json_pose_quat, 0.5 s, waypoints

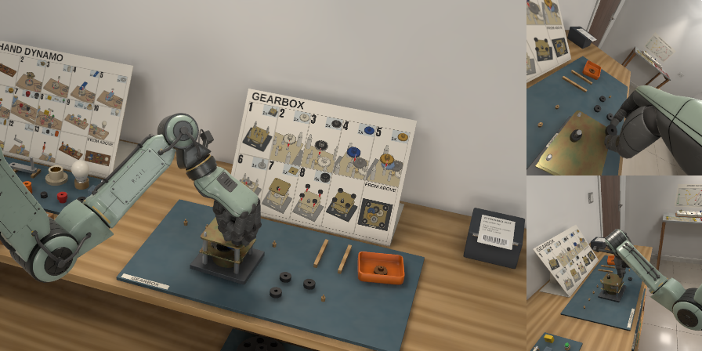R 478 -375 981, 0 -2 -100, -19 -98 2, 9, tips 19 37 148, 21 77 150, 8 54 76, -13 51 67. Camera -777 -712 1944, 83 19 -53, 25 -97 4
{"arm": {"position": [0.478, -0.375, 0.981], "rotation": [0.011, 0.995, -0.096, 0.003], "gripper": 0.009, "thumb": [0.019, 0.037, 0.148], "index": [0.021, 0.077, 0.150], "middle": [0.008, 0.054, 0.076], "ring": [-0.013, 0.051, 0.067]}}

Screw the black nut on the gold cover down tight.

{"arm": {"position": [0.479, -0.375, 0.982], "rotation": [0.009, 0.998, -0.056, 0.000], "gripper": 0.012, "thumb": [0.019, 0.035, 0.148], "index": [0.021, 0.079, 0.150], "middle": [0.008, 0.053, 0.076], "ring": [-0.013, 0.051, 0.068]}}
